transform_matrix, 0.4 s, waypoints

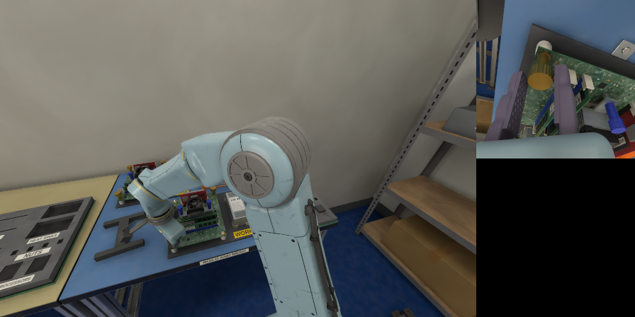R 393 276 47, 0 0 -100, 82 57 0, 29. Camera 26 160 526, 82 -23 -53, -28 -96 0
matrix: -0.571 0.821 -0.001 0.393 0.821 0.571 0.004 0.276 0.004 0.002 -1.000 0.047; gripper: 0.029

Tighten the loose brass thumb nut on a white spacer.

matrix: -0.998 0.060 -0.004 0.382 0.060 0.998 0.002 0.282 0.005 0.002 -1.000 0.047
